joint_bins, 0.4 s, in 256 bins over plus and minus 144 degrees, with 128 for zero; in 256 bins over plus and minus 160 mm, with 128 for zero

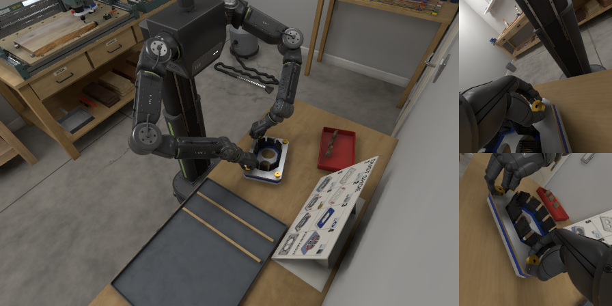R joints 51 56 -91 105 51 -29 11, 436 -165 902, -1 0 -100, 63 77 -1, 15, tips 12 25 104, 20 51 105, 5 55 106, -8 35 48, -18 35 43. L joints 71 19 -114 81 118 -56 -98, 375 17 901, 0 0 -100, 81 58 0, 16, tips 12 -26 104, 20 -54 105, 5 -56 105, -8 -35 48, -18 -34 44. Torso joints 884. Base. Camera 830 -752 1873, -40 48 -78, 80 59 -5

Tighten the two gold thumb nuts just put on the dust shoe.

123 127 133 131 118 120 143 1 128 128 128 129 129 129 128 127 127 127 129 127 128 128 128 129 124 126 125 128 122 119 5 128 128 128 128 128 128 128 128 128 128 128 128 128 128 128 128 128 128 128
